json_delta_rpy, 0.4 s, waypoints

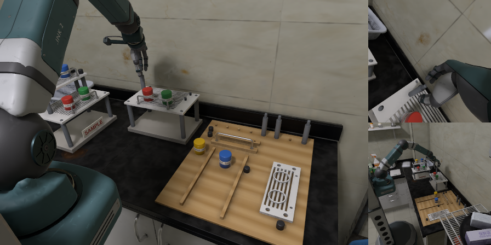R 749 115 240, 1 1 -100, 99 12 1, 42, tips 15 18 124, 24 74 125, 6 76 125. Base. Camera -147 -313 601, 81 24 -53, 25 -97 -6

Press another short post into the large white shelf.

{"arm": {"position": {"x": -27.1, "y": -80.3, "z": 5.6}, "rotation": {"roll": 0.0, "pitch": -0.2, "yaw": -6.6}, "grip": 0.45, "thumb": {"thumb_x": 0.1, "thumb_y": -0.1, "thumb_z": 0.5}, "index": {"index_x": 0.0, "index_y": 2.2, "index_z": -0.2}, "middle": {"middle_x": 0.0, "middle_y": -0.3, "middle_z": -0.1}}, "base": {"forward": -0.2, "left": 0.0, "turn_left": 0.0}}
